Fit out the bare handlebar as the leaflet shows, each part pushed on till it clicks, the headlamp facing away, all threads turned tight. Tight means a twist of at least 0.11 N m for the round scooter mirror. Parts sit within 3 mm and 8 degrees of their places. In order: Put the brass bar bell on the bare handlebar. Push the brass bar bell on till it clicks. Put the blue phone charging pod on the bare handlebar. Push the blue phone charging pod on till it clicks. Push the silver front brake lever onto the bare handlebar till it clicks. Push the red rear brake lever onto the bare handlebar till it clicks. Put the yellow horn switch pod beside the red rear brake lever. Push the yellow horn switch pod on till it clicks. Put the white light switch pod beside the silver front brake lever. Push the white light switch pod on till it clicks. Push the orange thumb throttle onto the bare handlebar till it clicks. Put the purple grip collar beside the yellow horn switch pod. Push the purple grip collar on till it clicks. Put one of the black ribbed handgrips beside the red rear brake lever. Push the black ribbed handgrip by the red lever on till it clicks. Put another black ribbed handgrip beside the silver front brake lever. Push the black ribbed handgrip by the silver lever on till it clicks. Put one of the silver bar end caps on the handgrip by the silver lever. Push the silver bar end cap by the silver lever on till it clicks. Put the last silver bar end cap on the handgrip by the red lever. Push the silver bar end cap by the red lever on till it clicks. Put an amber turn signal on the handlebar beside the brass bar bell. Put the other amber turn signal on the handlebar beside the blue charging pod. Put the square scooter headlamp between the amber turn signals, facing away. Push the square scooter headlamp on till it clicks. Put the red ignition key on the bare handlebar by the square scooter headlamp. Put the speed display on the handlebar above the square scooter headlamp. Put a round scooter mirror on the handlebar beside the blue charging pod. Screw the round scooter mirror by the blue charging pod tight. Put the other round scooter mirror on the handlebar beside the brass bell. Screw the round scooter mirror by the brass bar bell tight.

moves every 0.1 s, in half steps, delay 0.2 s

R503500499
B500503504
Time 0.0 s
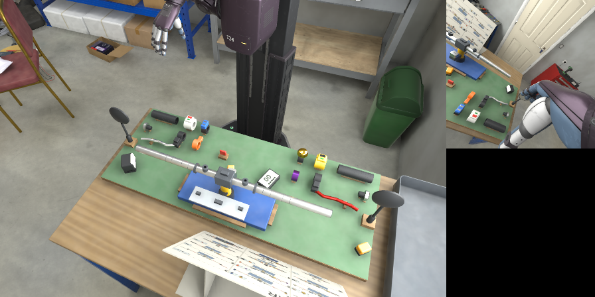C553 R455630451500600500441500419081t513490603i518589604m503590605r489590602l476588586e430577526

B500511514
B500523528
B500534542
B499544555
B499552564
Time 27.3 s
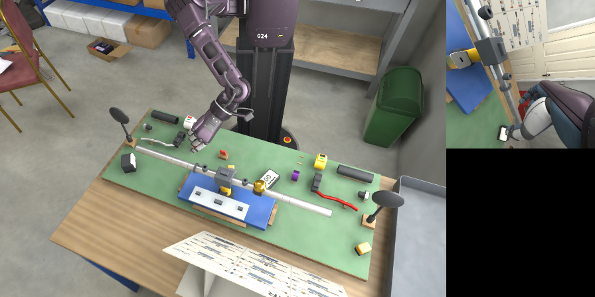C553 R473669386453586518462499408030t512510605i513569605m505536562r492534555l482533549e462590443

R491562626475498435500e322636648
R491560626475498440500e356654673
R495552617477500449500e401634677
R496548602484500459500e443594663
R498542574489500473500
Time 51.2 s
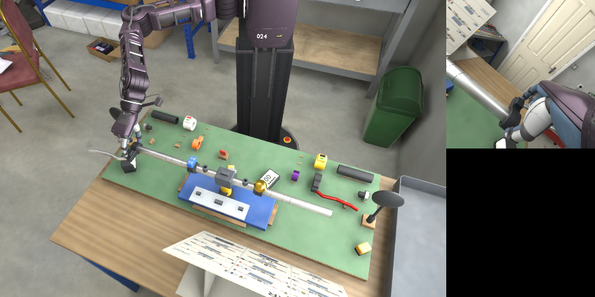C553 R422675384495598480462480410037t513506605i513574605m505538553r491536547l482535543e423627480

R603498460495500502500i501485500
R600498461495500502500t501514499i501486500e529504439
R600498461495500502500e532498438
R595498463t501513499
R578498471497500501500i501486500
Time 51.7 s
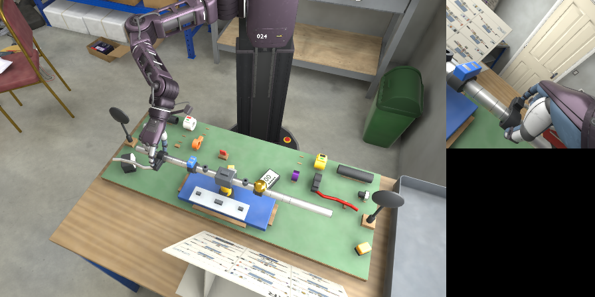C553 R448675374493597477462476411038t513506604i513575606m505538553r491536547l482535543e430628464

R555498482497498501500
R525498494499484506500
R505498503503468508500
R495498506504458511500
R492498507504456511500t498512500i501486500
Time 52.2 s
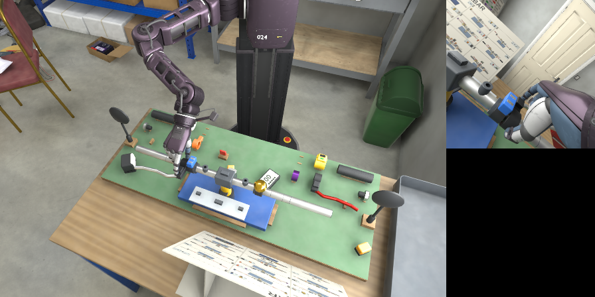C553 R462675368492596475469474409038t514507604i512575606m505538553r491536547l482535543e435628457

R494498508504458511500
R495498506505462509500t492511499i503486500
R497500505504474506500t497510499i503486500
hold
hold
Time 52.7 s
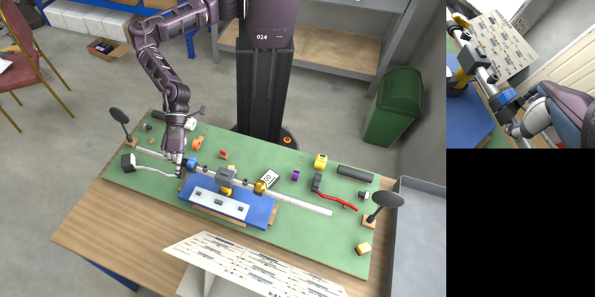C553 R460675368493597476500476403032t515512605i511575605m505538553r491536547l482535543e432627461

hold
hold
R504498502500500500500t497506499
hold
hold
hold
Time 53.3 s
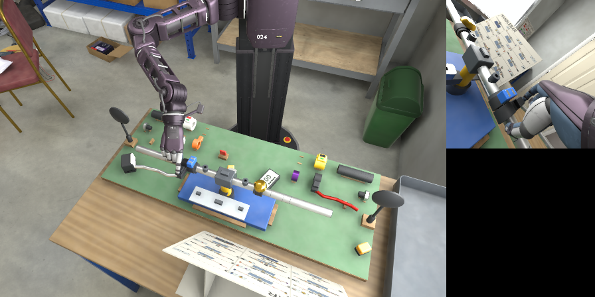C553 R460674368493597476504476403030t515513604i511574605m505538553r491536547l482535543e432626461

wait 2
R502506505499496502500
R503510508501496503500
R502510510
Rt498505500
R502508505t498503500
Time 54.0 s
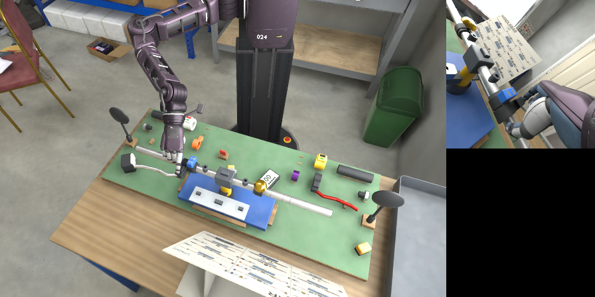C553 R460674369493597475505476403030t515514604i510575605m505538553r491536547l482535543e432626461

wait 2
R502508505500502500500
R507508503497528492500
R511508501495556487500
R512506497493560486500
R507504494494550488500t501503500i501486500
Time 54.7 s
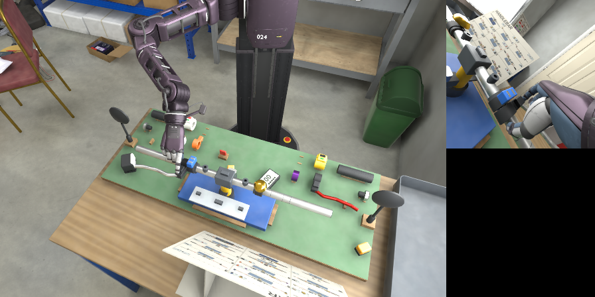C553 R461675369493597475486474404030t513515604i512575605m505538553r491536547l482535543e433628460

R505502498497528492500t505505500i500488500
Rt510510499i500485499
R504504500t512511499
hold
hold
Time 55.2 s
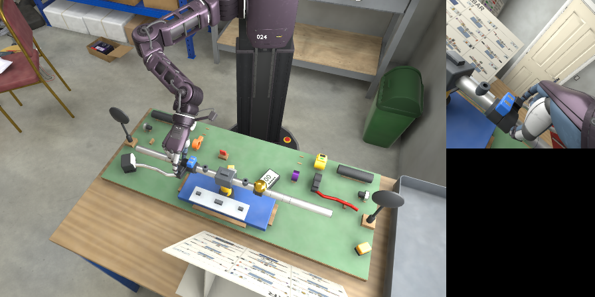C553 R461675368493596474464473411030t507513604i513572605m505538553r491536547l482535543e435630456

R503502499499514497500t506506500i499493500
R499502497498526495500t499500500i500500501
R496502498497532492500t500498500i500502500e512498484
R496502500497530492500i500502500
R496502503498520495500
Ri500498500
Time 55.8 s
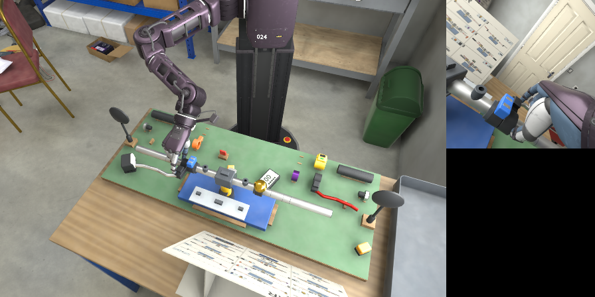C553 R460675368492596475452474416032t504511603i513573606m505538553r491536547l482535543e437630454

Rt504499501
R503500499t505499501
hold
Rt506499501
R503502499503502499500t509499501i499490500m500499510r500498508l501498507
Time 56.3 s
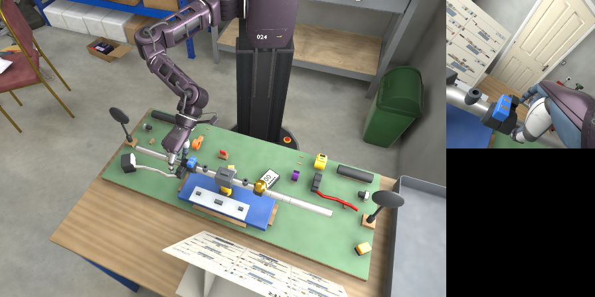C553 R460675368492596475444475421032t504511603i513572606m505538553r491536547l482535543e438630453

R502504501512504494500
R503504499518504491500i500489500m500499508
R504506497520502490500t506502500i500499499
R505506498519500492500t506507500i501496499m500500499r501500500
R505506498519500492500t506508500i501496499m500500497r500500498l500500498
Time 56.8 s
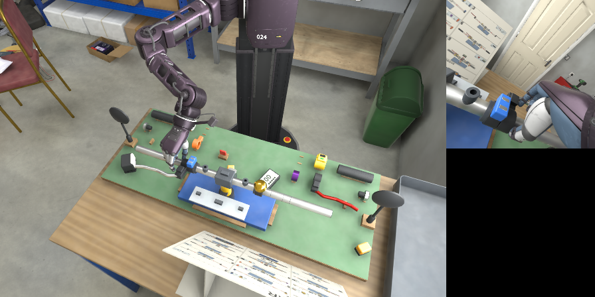C553 R459676368497599485442486420025t507511604i513561606m505536562r491534555l482533550e439629452

R505506498522500491500t506509500i501493499
R504506497522500491500t506510500i501493499m500500497r500500498
R504506497522500491500t506511499i500493498m500500497r500500498l500500498e515480483
R504506495519500492500t506512498i500493498r500500498
R504504495516500494500t506513498i500494499m500500497r500500498l501501498e514482484
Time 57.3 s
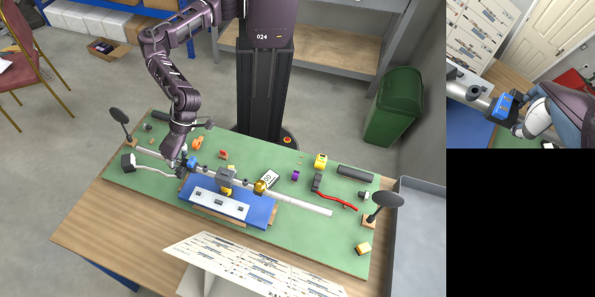C553 R460677369505600503442505419015t507518604i514553604m506537558r492534552l482533547e442627448

Rr500500498l501501498
R503502495503502499500m500500497r500500498
Rt506513498i501495499r500500498l500500498
Rm500501498r500501498
R504502495500498500500i501495499
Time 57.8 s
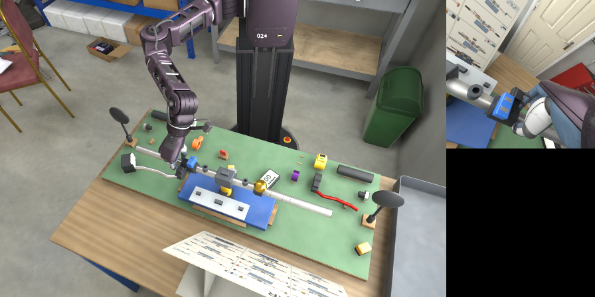C553 R460678369507599511442513420011t507519604i514549603m506537555r492534550l482534545e444625446

R511502492498490499500l500501499
R517502488499482497500r500501499
R527502484497476496500t507513498
R536502480499478497500t507512498i501495498
R535502481500504500500t507511499i501497499r499501499
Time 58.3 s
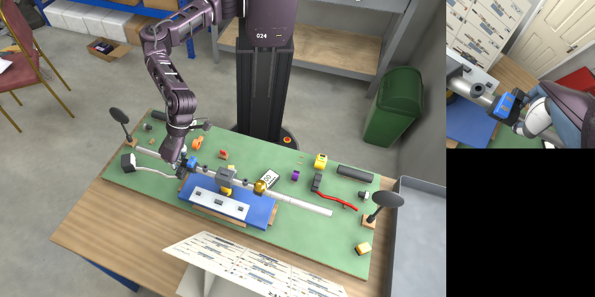C553 R461678369507599511450513415012t506519604i513550604m506537553r492535547l482535543e444625446

R532502484501528503500t506509499i500498499
R530502483499516502500t507508499r500501500
R528504482496488498500i501498500m500500501r500500501l500500501
R528504482497480496500t510506500
R526504483499486497500t509508499i501495498
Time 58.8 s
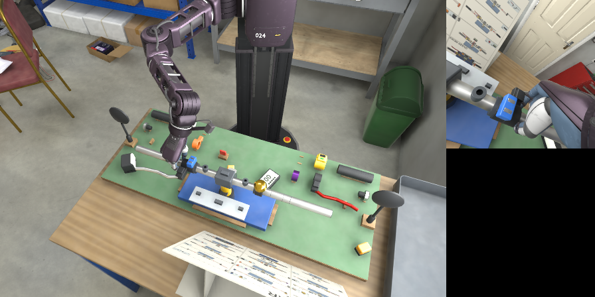C553 R461677369507599511442513419011t503521603i513552604m506537553r491536547l482535543e446625444

R515504487499490497500i501495498
R503504493499488497500t508507499i501497499
R503502495t508511499i501494499
Rt507513498i501493498
R508502493498496499500m500500499r500500499l500500499
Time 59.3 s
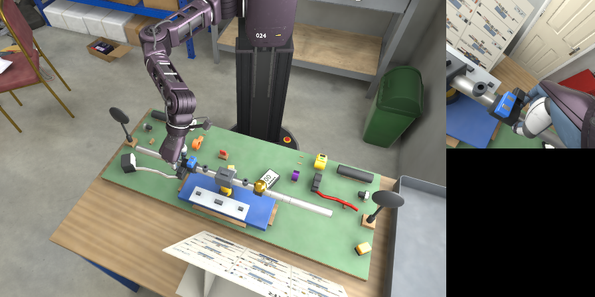C553 R461678369507599511450514414012t507520604i513551604m506537554r491536548l482535544e444626446

R509502491i501494498
Rt505511498i501496499
R505502494498492499500t502506499i500498499
R498498495499478497500t499500500i500501500m500500501r500500501l500500501
R494486495499476497500t500498500i500502500
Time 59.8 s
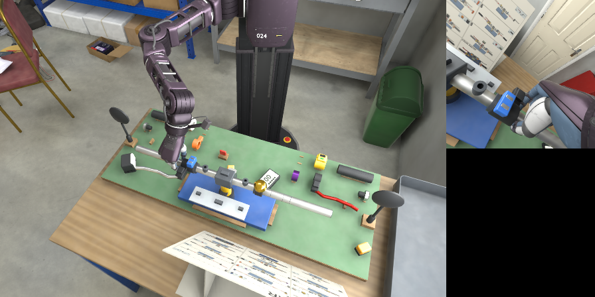C553 R460678369508599511453513413012t509519604i513550604m506537553r491536547l481535543e443626447

R494466495t499497500i500504501
R495442496498494499500i500504500
R498428499t499500500
R501422503t501501500i499504501m500499503r500500501l500500501e500458504
R506428507t503502500i500505501m500500505l501498503e503448504
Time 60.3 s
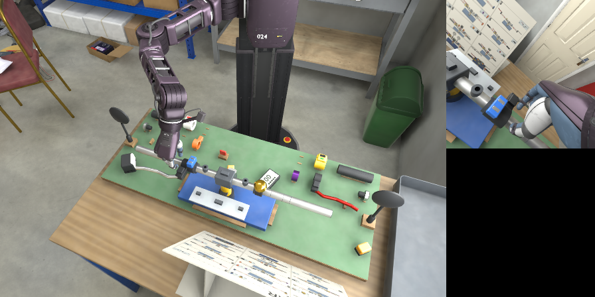C553 R459670368508599512463514408017t509516604i513553604m506537554r491536548l481535544e442624449

R506444507i500505501m500500505r500497504l501499503e502454505
R505472504t503501500m499500505r500498504e501480503
Ri500502500r500500502l501499503
Rm500500503r500500502
Rr500500502
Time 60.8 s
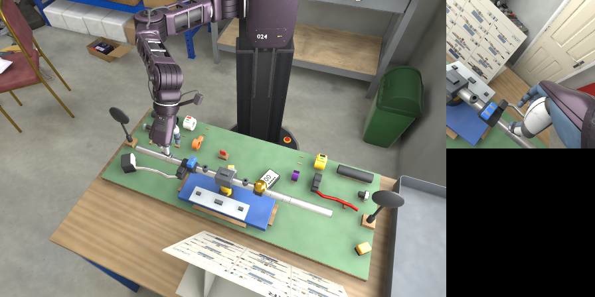C553 R459657369508599511463514408018t512517604i513559605m505537560r492533552l482534547e442614450

Rm500500501l500500501 B501501501
Rr500500502l500500501 B505507505
B513517513
B522530523
B529540531
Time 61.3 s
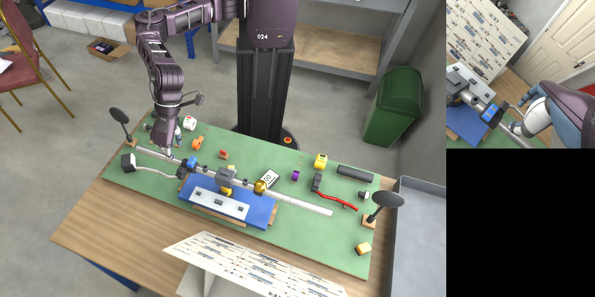C553 R461657367508599511464513408018t512517604i513560605m505537562r492534555l482533550e443615448

B533547535
B534548536
B532545534
B527538529
B519527521
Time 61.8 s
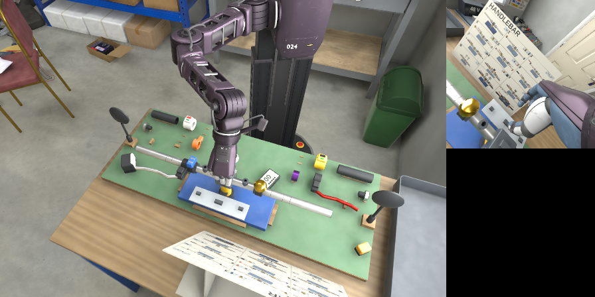C553 R503657342506599513475514404018t512518604i513560605m505537562r492534555l482533550e471615423

B511515512
hold
hold
hold
hold
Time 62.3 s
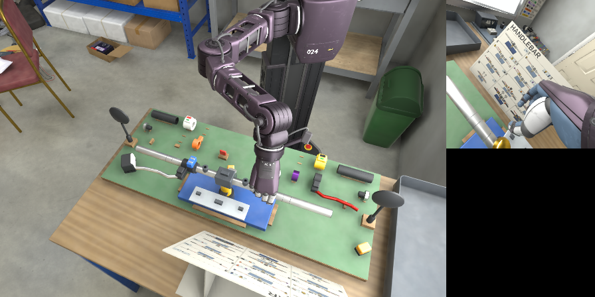C553 R521657333506599513480514403018t512518604i513560605m505537562r492534555l482533550e489615410

hold
hold
hold
hold
hold
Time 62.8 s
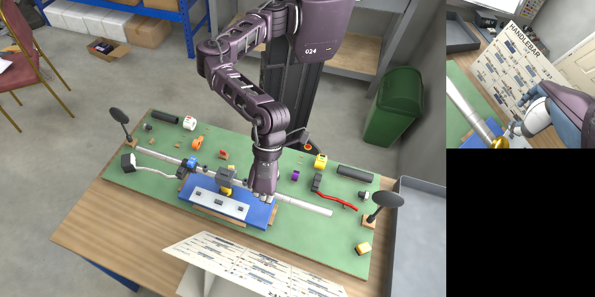C553 R521657333506599513480514403018t512518604i513560605m505537562r492534555l482533550e489615410

hold
R520506514497500501500t500492500i499508500
R539514530496502505500t500481500i499520500e492496507
R561526549492504507500t500480500i499520500e495486506
R580534560489508510500e506472501
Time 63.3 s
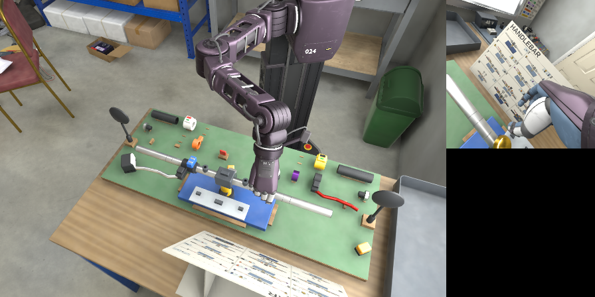C553 R522658335505599512480513403024t512514605i513564605m505537562r492534555l482533550e489615410

R593546570486510511500e525464490
R598554573482510514500e549462477
R598560573482512516500i501501500e574462464
R597562570483514516500e608460454
R596564568483514516500e642460452
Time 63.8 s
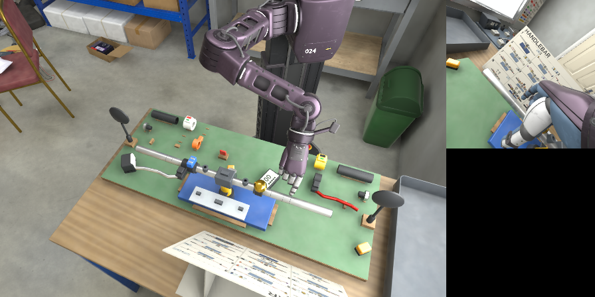C553 R545671351494600498471496404050t512496604i512582605m505537562r492534555l482533550e497606406

R595564565484512515500e665468461
R586560561487512514500e661492472
R575554553490510511500e638512484
R553550538492506507500e604522491
R531540523496504505500e568520497
